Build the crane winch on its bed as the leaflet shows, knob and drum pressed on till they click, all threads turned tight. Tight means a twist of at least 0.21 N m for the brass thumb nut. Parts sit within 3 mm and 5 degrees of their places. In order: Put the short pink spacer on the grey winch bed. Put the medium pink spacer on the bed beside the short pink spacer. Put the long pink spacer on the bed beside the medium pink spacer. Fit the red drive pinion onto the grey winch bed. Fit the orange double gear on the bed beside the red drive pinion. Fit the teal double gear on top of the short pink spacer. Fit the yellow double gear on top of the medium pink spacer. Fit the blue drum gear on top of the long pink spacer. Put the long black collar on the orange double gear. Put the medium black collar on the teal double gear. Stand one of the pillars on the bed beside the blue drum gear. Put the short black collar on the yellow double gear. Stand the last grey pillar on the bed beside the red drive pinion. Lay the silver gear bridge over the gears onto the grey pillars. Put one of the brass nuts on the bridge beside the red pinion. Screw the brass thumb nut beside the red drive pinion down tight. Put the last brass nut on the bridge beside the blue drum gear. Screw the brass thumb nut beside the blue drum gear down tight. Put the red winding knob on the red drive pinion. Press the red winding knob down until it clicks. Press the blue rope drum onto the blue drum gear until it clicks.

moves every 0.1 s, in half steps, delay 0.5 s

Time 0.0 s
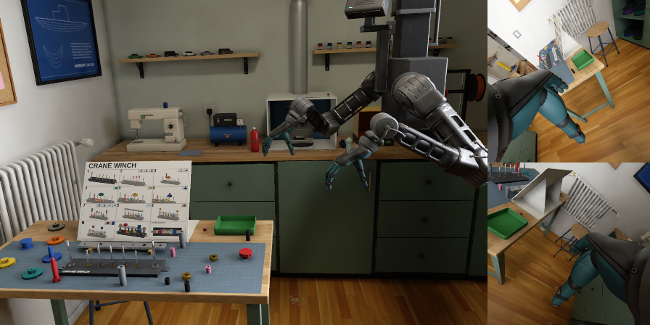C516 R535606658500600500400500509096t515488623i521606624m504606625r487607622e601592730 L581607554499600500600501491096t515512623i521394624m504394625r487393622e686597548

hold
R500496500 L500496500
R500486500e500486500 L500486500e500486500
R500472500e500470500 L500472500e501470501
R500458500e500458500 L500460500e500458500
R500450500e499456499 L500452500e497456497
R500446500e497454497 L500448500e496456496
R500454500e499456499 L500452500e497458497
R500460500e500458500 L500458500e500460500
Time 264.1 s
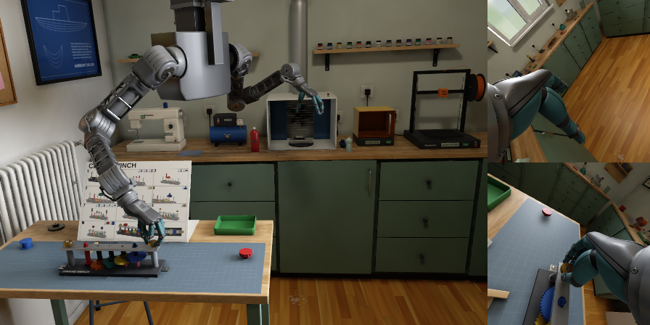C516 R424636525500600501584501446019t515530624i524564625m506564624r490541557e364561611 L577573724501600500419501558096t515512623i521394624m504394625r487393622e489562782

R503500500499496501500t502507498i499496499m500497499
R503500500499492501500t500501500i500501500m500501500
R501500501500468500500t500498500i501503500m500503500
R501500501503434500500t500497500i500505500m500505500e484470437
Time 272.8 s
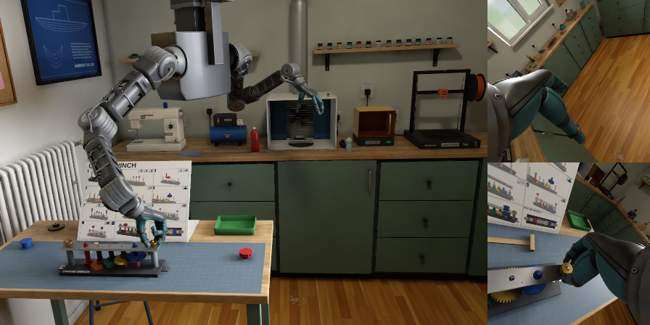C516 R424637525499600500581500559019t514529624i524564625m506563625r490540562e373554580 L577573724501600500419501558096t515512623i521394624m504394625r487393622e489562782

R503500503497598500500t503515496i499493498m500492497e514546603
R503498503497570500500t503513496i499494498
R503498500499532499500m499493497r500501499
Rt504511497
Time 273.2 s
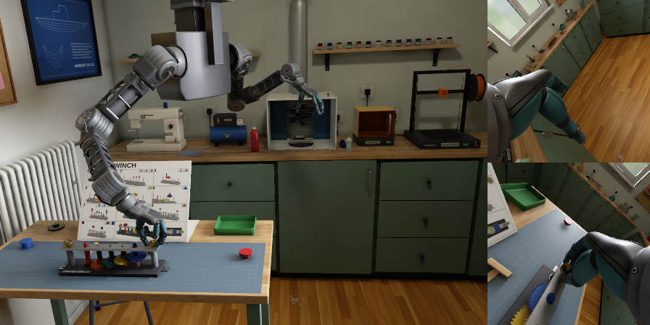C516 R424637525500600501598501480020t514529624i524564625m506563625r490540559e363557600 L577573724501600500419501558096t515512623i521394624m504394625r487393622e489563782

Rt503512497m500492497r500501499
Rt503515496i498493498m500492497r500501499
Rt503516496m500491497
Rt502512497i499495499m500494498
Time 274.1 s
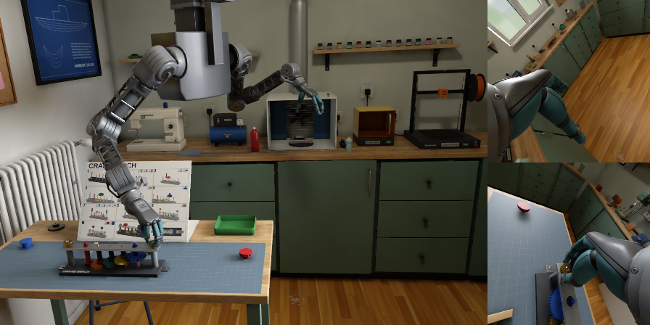C516 R424637525500600500576500435020t515529624i524564625m506563626r490543556e366564615 L577573724501600500419501558096t515512623i521394624m504394625r487393622e489563782

R499500499501392499500t500497500m500504499r500499506
R500500497503388500500m500501500r500499505
R500498497501388501500t500501500r500499505
R499498499501388501500r500499504
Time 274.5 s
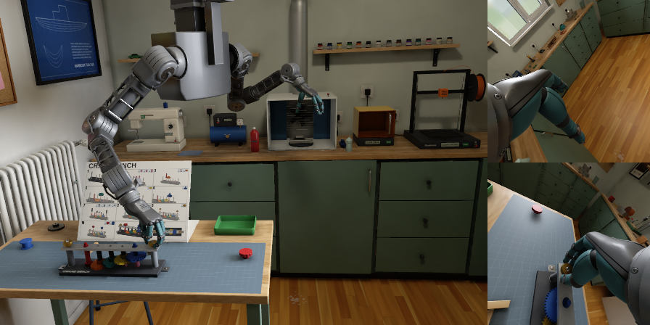C516 R424637525499600500596501473030t515524624i524569625m506569626r490542556e363559606 L577573724501600500419501558096t515512623i521394624m504394625r487393622e489562782

R499500501501388501500
R499500499501388501500r500500502
R499500499501388501500r500500501
R500500500501388501500
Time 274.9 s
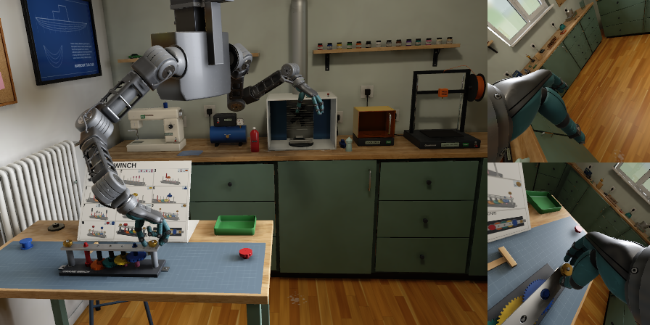C516 R425637525500600499585500552034t515522624i524571625m506571625r490540564e370555585 L577573724501600500419501558096t515512623i521394624m504394625r487393622e489562782

R500500500500390503500
R500500500500426503500
R500500500501470501500
R500502500501494501500
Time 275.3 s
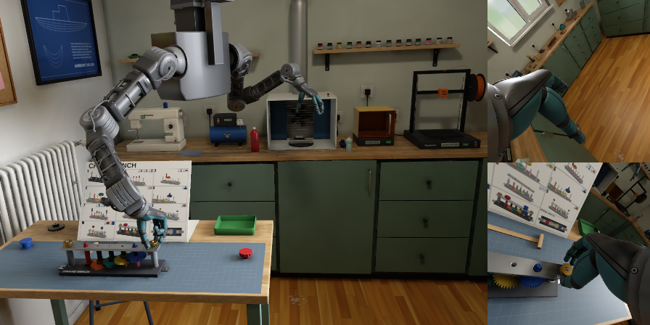C516 R425637525501600500519500598033t515523624i524571625m506571625r490540566e381551569 L577573724501600500419501558096t515512623i521394624m504394625r487393622e489562782

hold
R500500500
Rt500504500i499497500m500496500
R499500501500502500500t500505500i499496500m500495500
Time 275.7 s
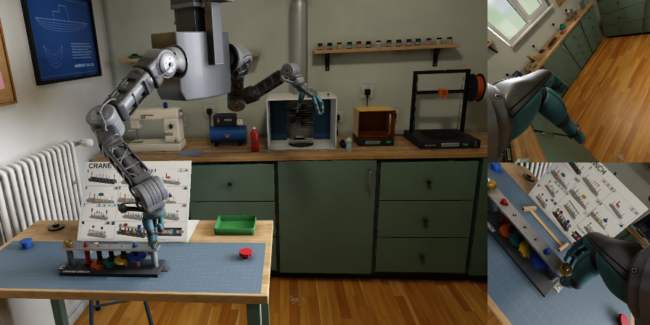C516 R425637525500600500475500597033t515523624i524571625m506571625r490540566e387550564 L577573724501600500419501558096t515512623i521394624m504394625r487393622e489562782

R500500500500504500500t500505500i500496500m500495500
R500500500500504500500t500505500i500496500m500495500
R500500500500508500500t500499500i500496500
R499500501500540500500t501509497i499497499m500496498r500500499
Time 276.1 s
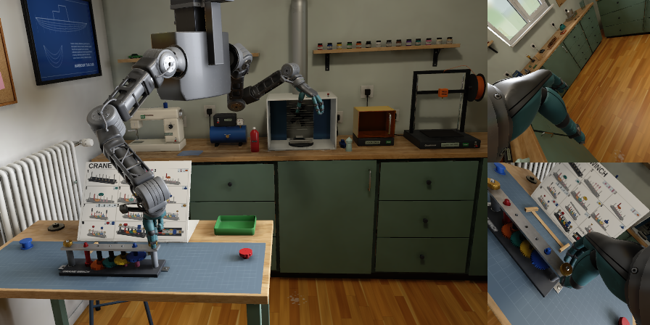C516 R425637525500600500475500597031t515524624i524570625m506570625r490540566e387550564 L577573724501600500419501558096t515512623i521394624m504394625r487393622e489562782

R500500500499582501500t503523492i499492497m500491495r500500497
R500500500499606499500t504531488i498488496m499487494
R499500501499612499500t504532487i498486495m499486493r500500497
R499500501500614500500t504532487m499486494r500500497
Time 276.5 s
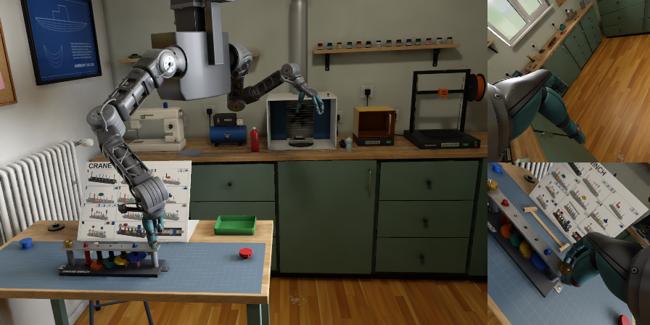C516 R425637525500600500478500598023t514527625i524565625m506565626r490540566e387550565 L577573724501600500419501558096t515512623i521394624m504394625r487393622e489562782

R500500503500614500500t504530488
R500500503499612499500t504529488i498487496r500500497
R500500503499612499500t504527489i498488496m500488495
R501500501499612499500t504525491i498489497m500489496r500501497
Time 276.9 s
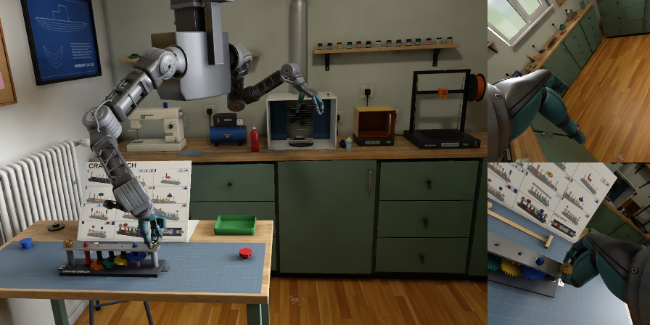C516 R424637525499600500555501583019t514530624i524564625m506564624r490540562e379552572 L577573724501600500419501558096t515512623i521394624m504394625r487393622e489563782

R501500501499612499500t504524492i499490497
R501498501497608497500t503523492m500490496r500501498e483524604
R503500503497602500500t503521493i499490497r500501499e508540605
R503498500497578500500t502520493i498491497m500490496r500501499
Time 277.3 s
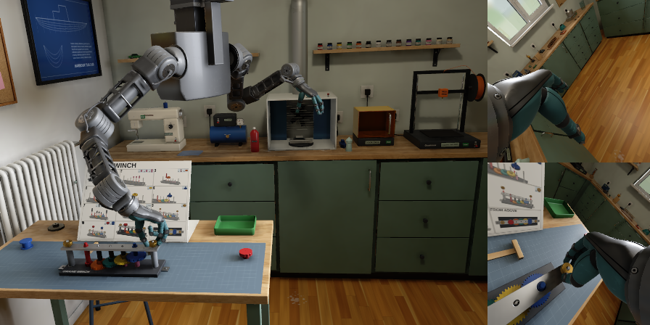C516 R424637525499600501597501526019t514530624i523565625m505564625r490540559e368555589 L577573724501600500419501558096t515512623i521394624m504394625r487393622e489563782

R503498500497538500500t503518494r500501499
R501498499499510499500m501491496
Rt503520493m500490496
Rt502522493i499490497
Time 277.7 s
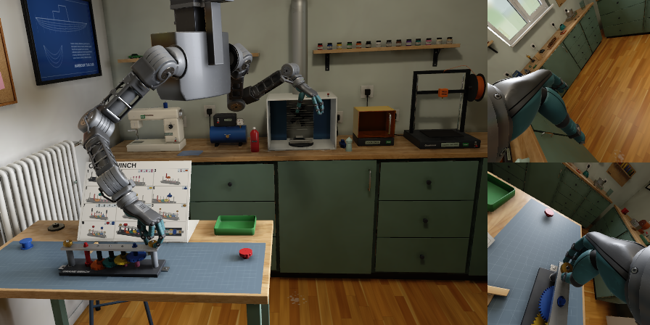C516 R424637525500600501586501449019t514531624i524565625m505565625r490542557e364561611 L577573724501600500419501558096t515512623i521394624m504394625r487393622e489563782

R503498500499498501500t501511497i499495499m500495498
R503498500499494501500t500499500i499500500m501500500
R503500500500472500500t500498500i500502500m500502500
R500500500501436501500t500497500i500504500m500504500e482470438
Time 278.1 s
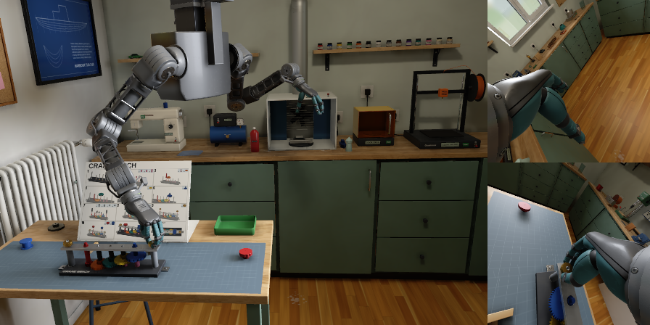C516 R424637525500600500576500435020t515530624i524565625m506564625r490543556e366564616 L577573724501600500419501558096t515512623i521394624m504394625r487393622e489562782

R499500499501410501500t500497500i500504500m500504500
R501500499501396499500i500501500m500503500
R500500500501390499500t500497500i500501500r500499503
R499500499501388499500m500501500r500499505
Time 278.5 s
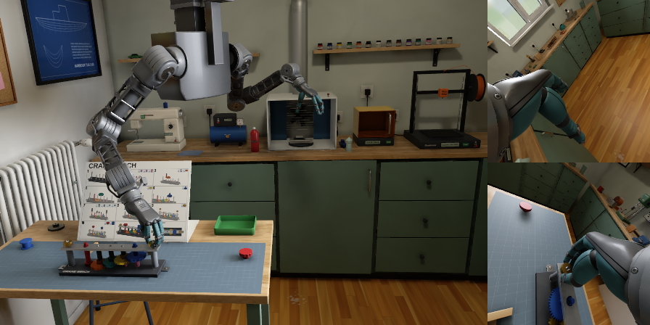C516 R424637525500600500582500442023t514527624i523566625m506566625r490543556e365562613 L577573724501600500419501558096t515512623i521394624m504394625r487393622e489562782

R499500499501388501500r500499505
R501498499501388501500r500499506
R500498500501388501500i500501500r500499505
R499500499501388501500
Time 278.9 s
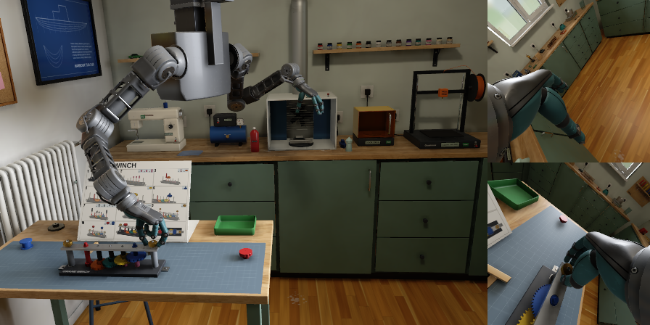C516 R424637525500600500598500522031t514524624i523569625m506570625r490542558e366557594 L577573724501600500419501558096t515512623i521394624m504394625r487393622e489563782

R499502499501388504500
R500500500500388503500r500500501
R500500500500400503500
R499500501501442501500
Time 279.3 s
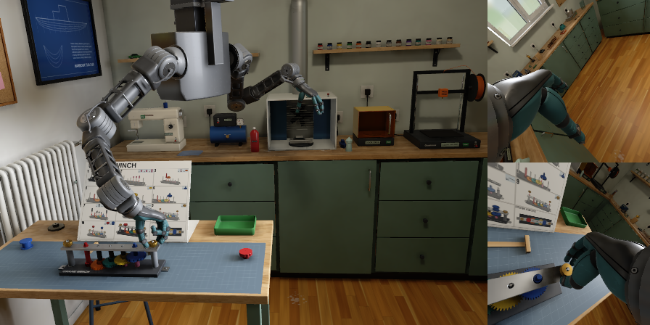C516 R425637525501600499550500587032t514523624i523570625m506570625r490541565e377553575 L577573724501600500419501558096t515512623i521394624m504394625r487393622e489563782

R500500500501482501500
hold
hold
R501502501500502500500t501505500i500497500m500495500
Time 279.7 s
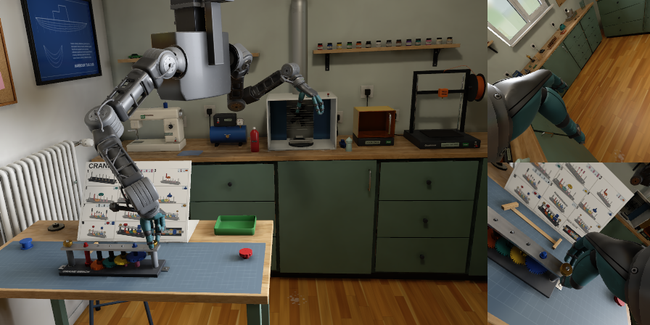C516 R425637525501600500483501599032t514523624i523571625m506570625r490540566e386550565 L577573724501600500419501558096t515512623i521394624m504394625r487393622e489563782

R501500501500504500500
R500500500500506500500i500497500m500495500
R500500500500512500500t500499500i500497500m500496500
R499500501500548500500i500497500
R497500500499588501500i500496501m501500500
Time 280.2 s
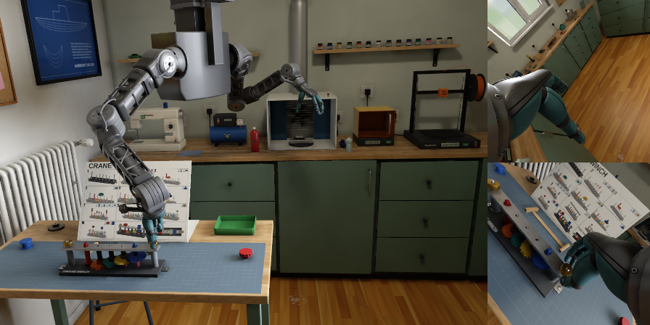C516 R425637525500600500475500597032t514523624i523571625m506570625r490541566e387550565 L577573724501600500419501558096t515512623i521394624m504394625r487393622e489563782

R497502500500608500500t501506499i500499500m500497499
R500502500499612499500t502519495i499494498m500491496r500500498
R500500500499612499500t503531489i498488495m499484493r500500497
R500500500499612499500t504533486i498486494m499483492r500500497
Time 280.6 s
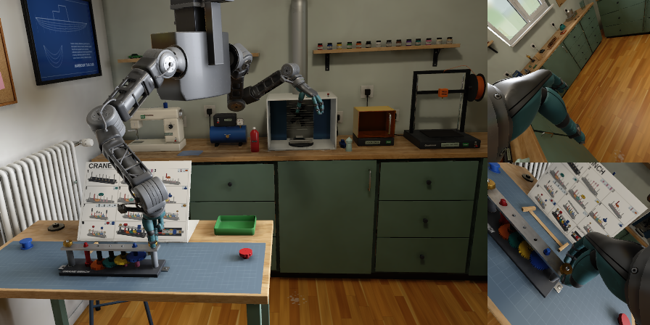C516 R425637525500600500492500600025t515525624i523566625m506564626r490541566e386551566 L577573724501600500419501558096t515512623i521394624m504394625r487393622e489563782

R500500500499612499500t504533487i498485495m499482492r500500497
R501500501499612499500t504531488i498486496m499483493r500500497
R501500501499612499500t503529489m499484493r500500497
R500500503499610499500t502527490i499488496m499486494r500500497
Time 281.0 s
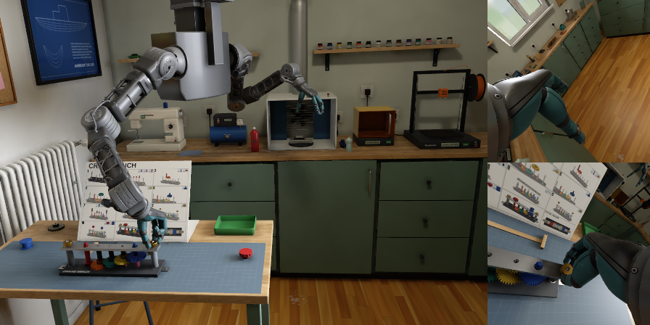C516 R424637525500600500559500581021t515528624i523564625m506564625r490541565e375553576 L577573724501600500419501558096t515512623i521394624m504394625r487393622e489563782

R501500501499606499500t501523492i499491497m500488495r500501497e490526600
R501500501497598500500t501518494i499492497m501490496e514542600
R501498501497568500500t501516495i499493498r500501498
R503498500499530499500t500515496m500490496r500501498
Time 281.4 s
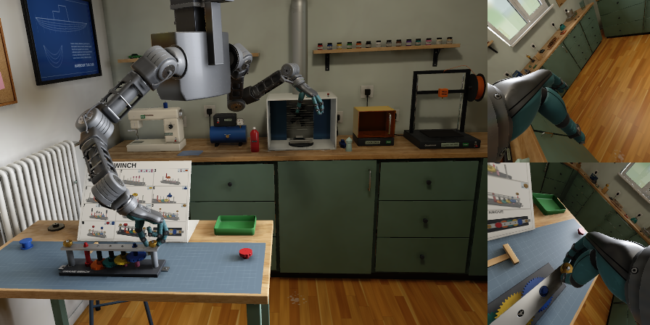C516 R424637525500600501600500500019t515529624i523564625m506563625r490541560e365557596 L577573724501600500419501558096t515512623i521394624m504394625r487393622e489563782

Rm499489496
Rr500501499
Rt501516495
hold
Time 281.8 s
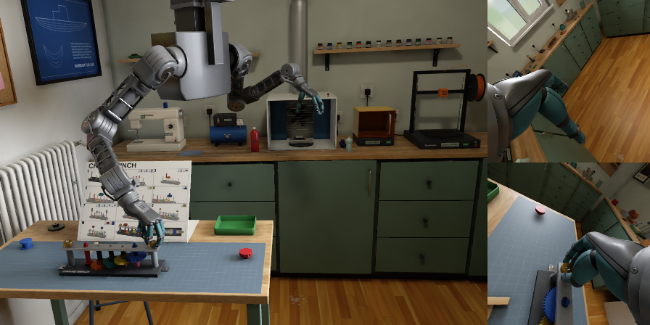C516 R424637525500600500580500440020t515529624i524565625m506564626r490542557e366563615 L577573724501600500419501558096t515512623i521394624m504394625r487393622e489562782

hold
R500498503501500501500
hold
hold
R500500500500496500500t502515496i498494498m500490496
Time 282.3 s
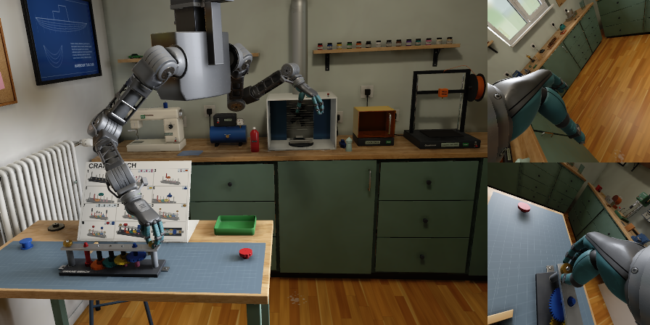C516 R424637525501600500576499435020t514529624i524564625m506564626r490543555e366564616 L577573724501600500419501558096t515512623i521394624m504394625r487393622e489562782

R500500500500486500500t501507498i499497499m500495498
R499500501500454500500t500499500i500501500m500501500
R499500501501422501500t500497500i501502500m500503500e486468427
R500500500501402501500t499496500i501504500m500504500
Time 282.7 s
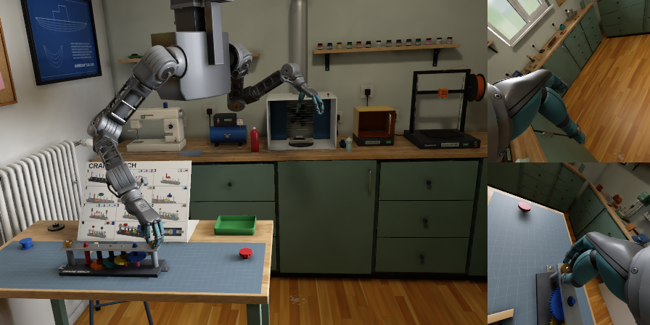C516 R424637525500600500576500435020t514529624i524564625m506564626r490543555e366564616 L577573724501600500419501558096t515512623i521394624m504394625r487393622e489562782

R501500501501392499500t500495500i500505500m500506499r500499503
R501498499501388499500i500504500m501505499r500497506
R500498497500388500500m501502499r500497507
R500500497500388500500r500499506
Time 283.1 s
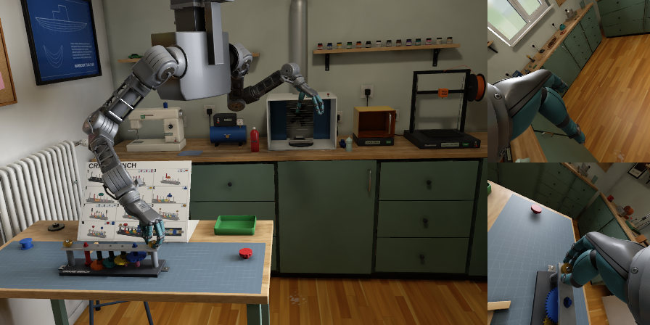C516 R424637525499600500593501462024t515527624i524566625m505566626r490543555e364559607 L577573724501600500419501558096t515512623i521394624m504394625r487393622e489562782

R499500499501388501500i499500500m500499500r500500504
R500498497501388501500r500500503
R500500497500388503500
R500500500500388503500
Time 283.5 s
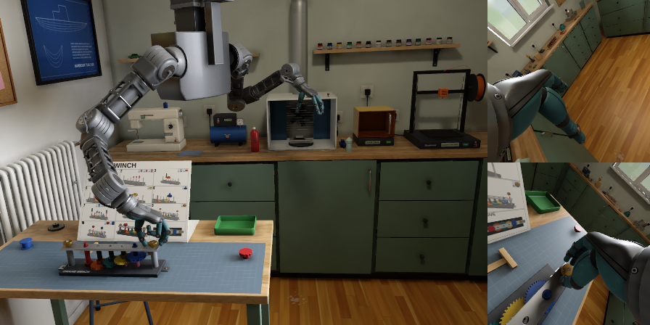C516 R424637525500600500586500551033t515523624i524571625m506571625r490540562e370555586 L577573724501600500419501558096t515512623i521394624m504394625r487393622e489562782

R501500501501390501500
R501500499501420501500
hold
R499500501499492501500
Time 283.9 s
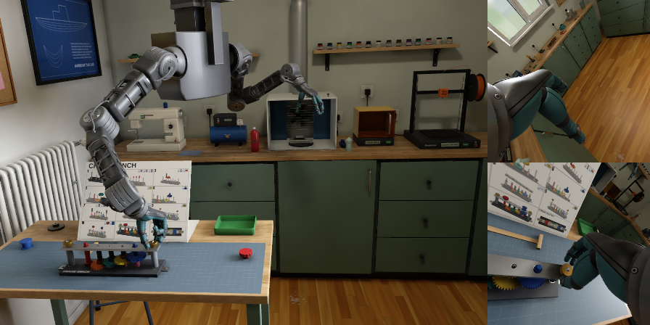C516 R425637525500600500521500598033t515523624i523571625m506571625r490540566e381552570 L577573724501600500419501558096t515512623i521394624m504394625r487393622e489562782

hold
hold
R501500499500502500500t500502500i500499500m500498500
R501500499500504500500t500510500i500490500m500496500
